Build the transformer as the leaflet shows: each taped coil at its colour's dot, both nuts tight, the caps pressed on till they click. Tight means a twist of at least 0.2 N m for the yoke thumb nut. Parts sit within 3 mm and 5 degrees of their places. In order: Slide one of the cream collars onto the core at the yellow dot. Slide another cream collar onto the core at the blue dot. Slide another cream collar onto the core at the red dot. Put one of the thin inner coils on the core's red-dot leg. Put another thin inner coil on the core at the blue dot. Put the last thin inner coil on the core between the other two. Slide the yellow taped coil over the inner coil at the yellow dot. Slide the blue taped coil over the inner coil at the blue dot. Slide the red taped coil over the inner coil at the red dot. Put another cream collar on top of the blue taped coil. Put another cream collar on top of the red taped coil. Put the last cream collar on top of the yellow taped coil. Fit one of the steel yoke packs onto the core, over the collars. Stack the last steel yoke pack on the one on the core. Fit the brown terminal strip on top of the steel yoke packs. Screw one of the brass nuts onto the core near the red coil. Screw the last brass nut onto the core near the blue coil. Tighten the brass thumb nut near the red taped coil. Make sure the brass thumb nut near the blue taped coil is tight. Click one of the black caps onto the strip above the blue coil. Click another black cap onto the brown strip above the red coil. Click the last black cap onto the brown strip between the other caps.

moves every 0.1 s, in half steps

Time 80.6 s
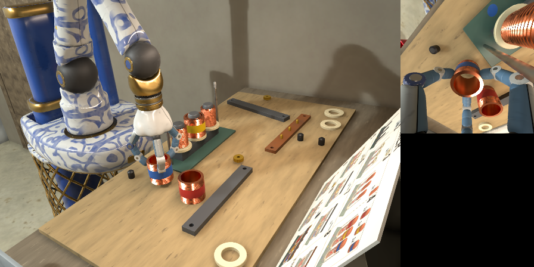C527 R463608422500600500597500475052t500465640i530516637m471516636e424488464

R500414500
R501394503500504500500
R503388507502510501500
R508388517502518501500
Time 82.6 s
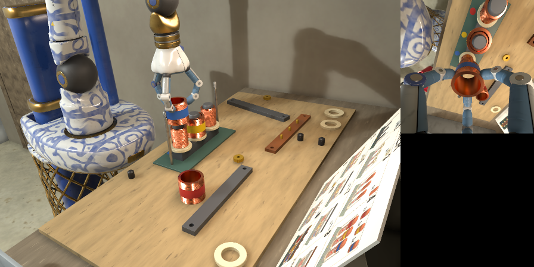C527 R474582447500600500575500434051t500467640i530517637m471517637e410483481

hold
hold
R499504502
R496512502
R496516502
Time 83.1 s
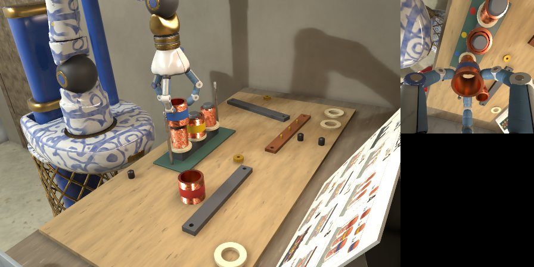C527 R474584447500600500575500434051t500467640i530517637m471517637e410483481

R497516501
R499514502
R500516500
R500522500
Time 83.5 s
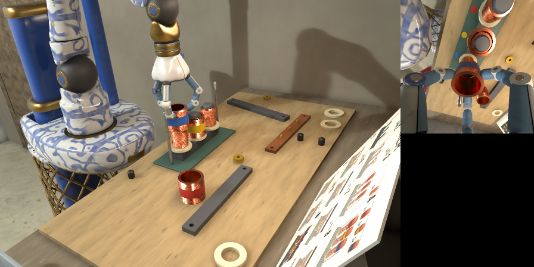C527 R474587448500600500575500434051t500467640i530517637m471518637e412484480

R498530499i487495496
R500542500
R500550500
R500542500
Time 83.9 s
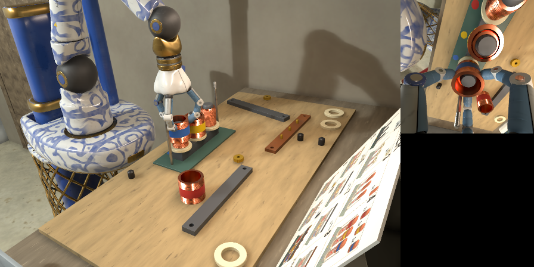C527 R474597447500600500575500434051t500467639i530518638m471518637e416485476

R499528502
R497512501
hold
hold
R500498500
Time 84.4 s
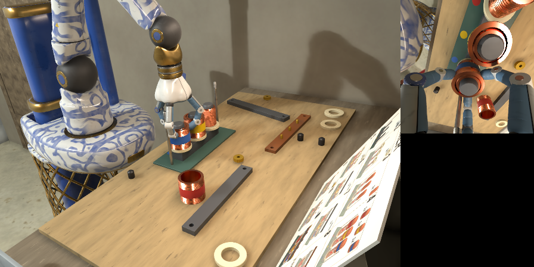C527 R474600447500600500575500434051t500468639i530518638m471518637e418485475

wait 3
R500500500t500506498i489495497m510495497
R500502500t500503499i495498499m505498499
Rt500499500i500500501m500500501
Rt500500501i501501502m499501502
Rt500499503i501501503m499501503
Rt500498503i501501502m499501502
hold
hold
Rt500498499i501500500m499500500
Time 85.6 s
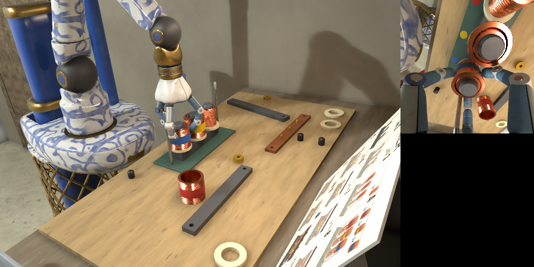C527 R474600447500600500575500434057t500464643i532520641m469520640e419485475

Rt500497499m498500500
R500498500
R500482500t500498499i501500500
R500460500
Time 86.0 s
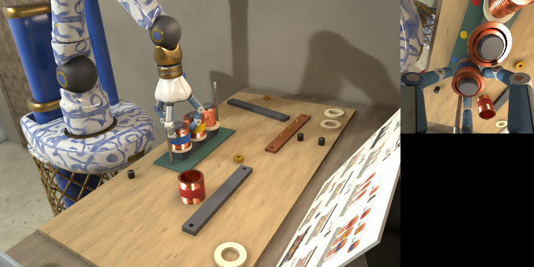C527 R474599447500600500575500434061t500461642i533520641m467520640e418485475

R500434493
R504416483500498500500
R508412462502496501500
R513420442501494503500
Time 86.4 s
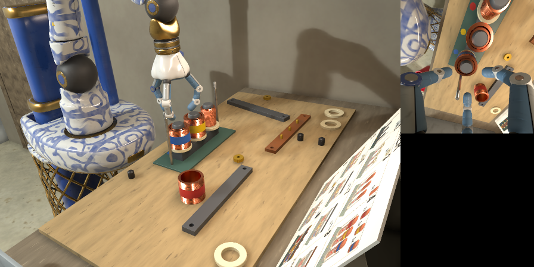C527 R474583444501600500576500435061t500461641i533519641m467520640e411484479

R518444421499494502500
R521466409500494500500
R522490400500494500500
R522514400499494502500
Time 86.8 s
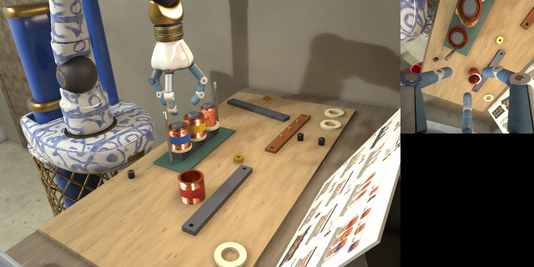C527 R478575426500600501579500439062t500461641i533520641m467520640e418485472

R520538406497494501500
R518556416498494499500
R513574435
R510588452498496499500
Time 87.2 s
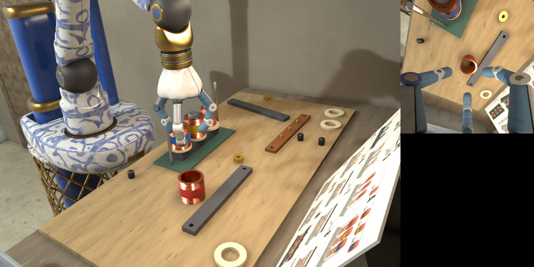C527 R482583409500600501581501442062t500461641i533520641m467520640e429491459

R505582474498496499500
R502568489
R501542498
R500518500
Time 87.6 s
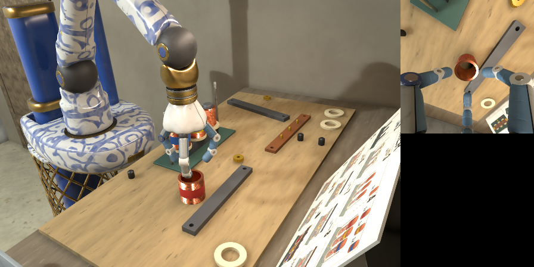C527 R483599404500600501582501443062t500461641i533519641m467520640e434495453

R499504502
hold
hold
R499514502t500499502i502501502m498501502
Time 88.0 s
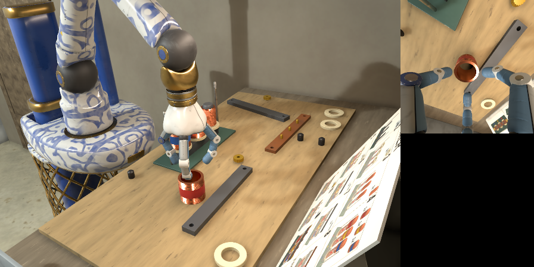C527 R483600404500600500582500443062t500461641i533520641m467520640e434495453

R495530504t500496505i504502505m496502505
R495542504
R499542502t500498502
R500534500
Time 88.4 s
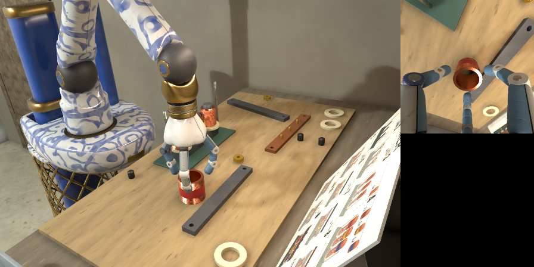C527 R482608405500600500582500443070t500457646i537522646m463522645e436497451

R500524500
hold
R500502500
hold
hold
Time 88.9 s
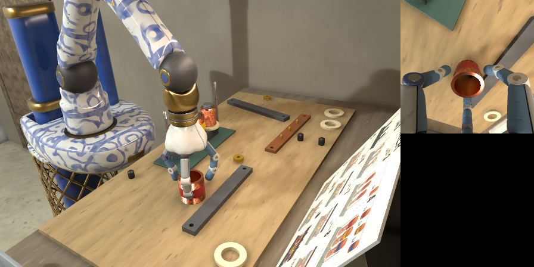C527 R482611405500600500582500443070t500457645i537522646m463522645e437498450

Rt500505494i495497493m505497493
Rt500509490i490494487m510494487
Rt500512489i490494489m510494489
Rt500510493i495497496m502499499
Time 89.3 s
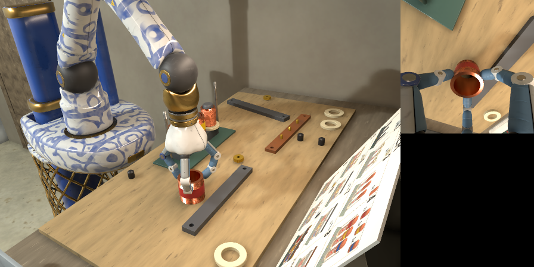C527 R482611405500600500582500443053t500465636i530517635m470518635e437498450

Rt500506500i498499501m502499501
Rt500502504i494496500m508495499
Rt500504502i488492496m514491494
Rt500506500i487492495
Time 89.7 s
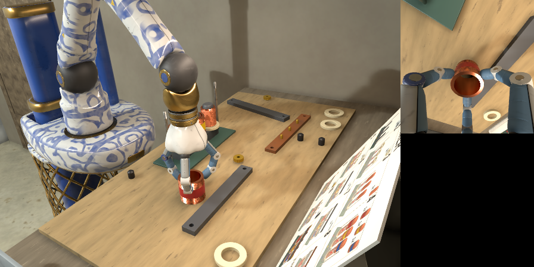C527 R482611405500600500582500443052t500465640i530516637m471517637e437498450

R500494500t500508498i487494495
R500482500m512494495
R501460506498498499500
R501434517t500509497i488495496
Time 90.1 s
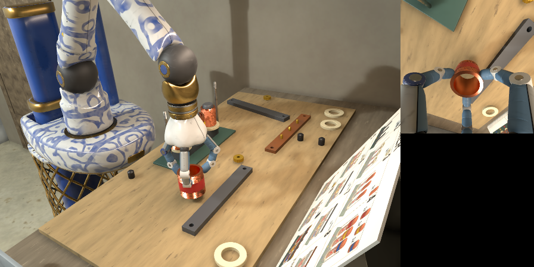C527 R483606406500600500583500444052t500465640i529516637m470516637e436497451

R503416535500498500500
R509414553502496501500
R514422571500494500500
R515432584
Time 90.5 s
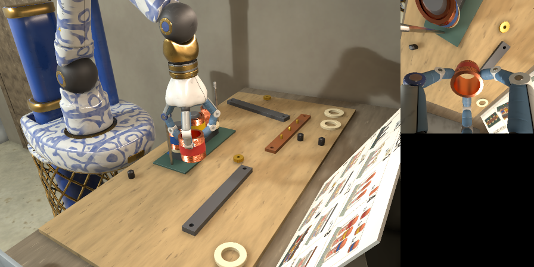C527 R484590416501600499584499446052t500466640i529517637m470516637e428490462

R513444591502496501500
R515452595502496501500
R515458598502496501500t500509496m513495495
R516462601502496501500
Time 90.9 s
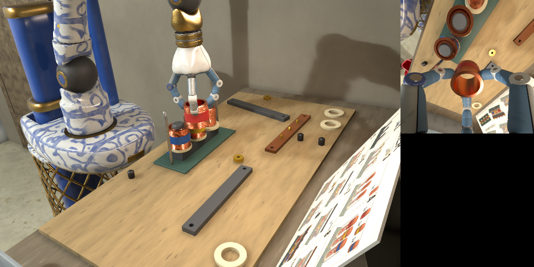C527 R488579438500600499586499449052t500466640i529517637m471517637e422486472

R516470601502494501500
R517476603
R517482606503496499500
R516488605503496499500
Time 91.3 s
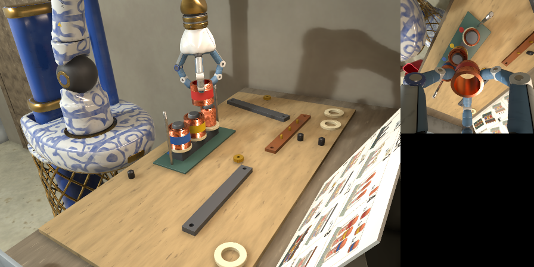C527 R492575460500600500587500451052t500466640i529517637m471517637e418485479

R515500595502496501500
R513512580500496500500
R509524556
R504534531503498499500m512495496
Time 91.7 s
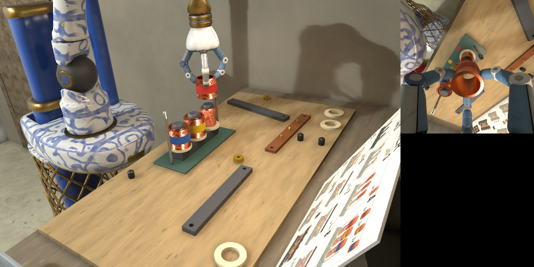C527 R494578475500600499588500453052t500466640i529517637m471517637e419485481

R502532511
R501516503
R498502499
R498498499
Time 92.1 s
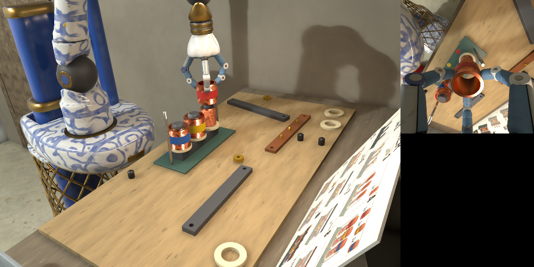C527 R494582476500600500589500454052t500466640i529517637m471517637e421485480

hold
R500498500
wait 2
R498506499
R497514501
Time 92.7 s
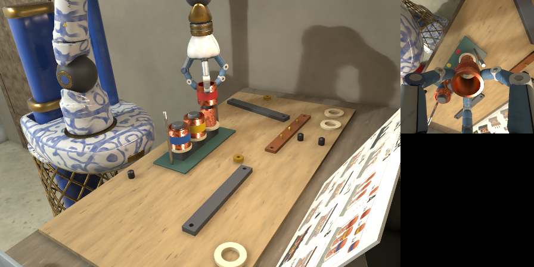C527 R494583476500600500589500454052t500466640i529517637m471517637e421485480

R497520501
R497518501
R500520500
R500526500
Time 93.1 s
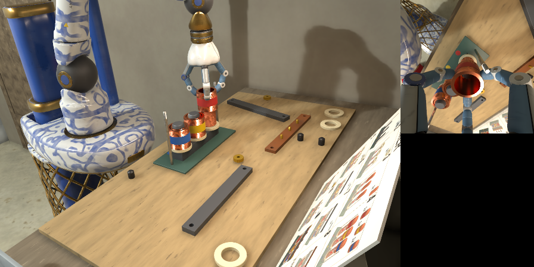C527 R494588476500600500589500454052t500466640i529517637m471517637e423486480

R500542500
R500554500
R498550499
R498536499
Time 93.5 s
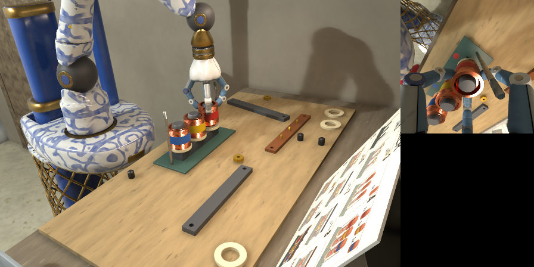C527 R494599476500600500589500454052t500466640i529517637m471517637e429487478

R497518501
hold
hold
R500498500
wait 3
R500498500
hold
Rt500509496i488494496m513495496
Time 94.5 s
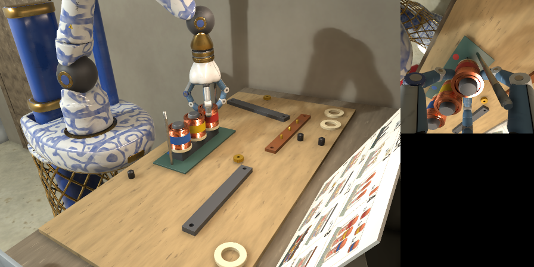C527 R494600476500600500589500454052t500467639i529517637m470518637e430488477

hold
Ri489495496
R500500500t500504498i494497498m506497498
R500502500t500499500i500499500m500499500
Rt500499501i501500501m499500501
R500502500t500499502i501501503m499501503
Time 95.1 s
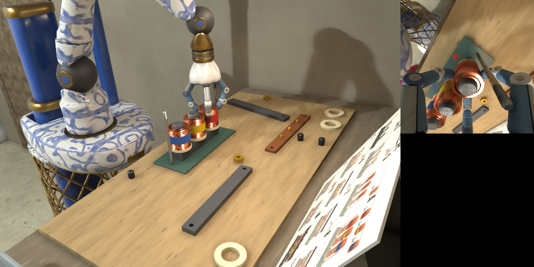C527 R494600476500600500589500454055t500465640i531518638m469519638e430488477

Rt500499502i501501503m499501503
Rt500500502
hold
Rt500500501
